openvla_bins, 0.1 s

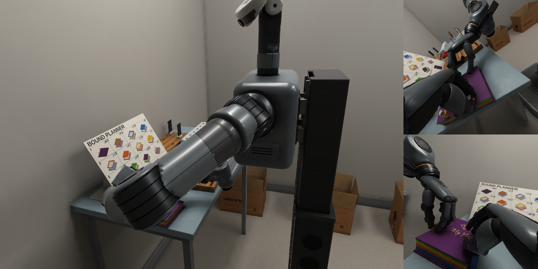R -121 239 1032, -56 83 -5, -82 -55 13, 19, tips 17 29 123, 25 65 125, 6 65 125, -13 40 66. L -161 281 948, 5 93 35, -29 35 -89, 5, tips 17 -36 123, 25 -60 125, 6 -56 124, -13 -40 64. Base. Camera 639, -5 -93 -35

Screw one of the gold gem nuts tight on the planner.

128 128 128 128 128 128 106 128 128 128 128 128 128 128 128 128 128 128 128 128 128 128 130 164 141 0 128 125 125 127 130 126 128 129 126 128 128 128 128 128 128
